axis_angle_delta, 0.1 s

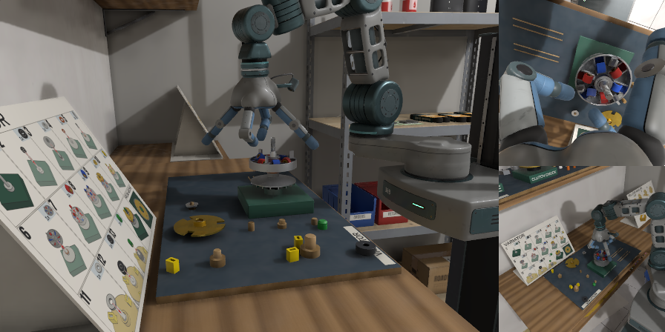R 485 -57 996, -4 -6 -100, 53 84 -7, 37, tips 0 -28 128, 124 0 138, 0 28 127, -124 0 138. Base. Camera 693 725 1154, -23 -94 -24, -97 24 -2

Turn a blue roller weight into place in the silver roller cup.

position: 0.0 0.0 -0.4; rotation: 0.49 -0.85 -0.20 0.2; gripper: 3.7; thumb: 0.0 0.0 0.0; index: -0.1 0.0 0.0; middle: 0.0 0.0 0.0; ring: 0.1 0.0 0.0
base: 0.0 0.0 0.0
